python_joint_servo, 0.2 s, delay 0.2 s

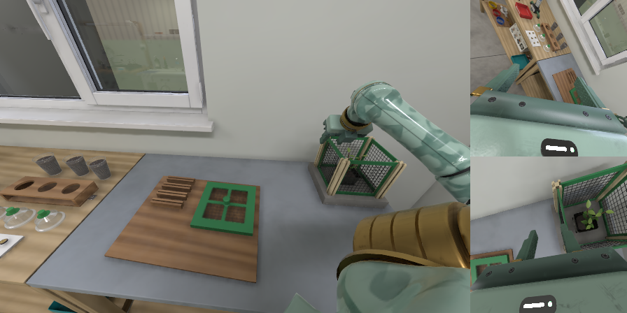R joints 133 120 -96 121 98 -112 -100, 317 -644 235, 37 -44 -82, -76 -65 0, 46. L joints 3 71 88 143 -111 123 17, 302 364 425, 84 -22 -50, 1 -91 42, 110. Torso joints 252. Base. Head -42 35. Camera 167 -59 523, 60 -55 -58, -67 -74 0
right.servo_j([2.325, 2.099, -1.676, 2.103, 1.708, -1.959, -1.754])
right.gripper.move(0.046)
left.servo_j([0.052, 1.239, 1.528, 2.492, -1.946, 2.149, 0.297])
left.gripper.move(0.110)
torso.move(0.252)
base.move(0.000, 0.000, 0.000)
head.move(-0.740, 0.614)

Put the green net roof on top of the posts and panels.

right.servo_j([2.221, 1.900, -1.784, 2.251, 1.659, -1.946, -1.354])
right.gripper.move(0.053)
left.servo_j([0.055, 1.245, 1.532, 2.488, -1.943, 2.152, 0.298])
torso.move(0.250)
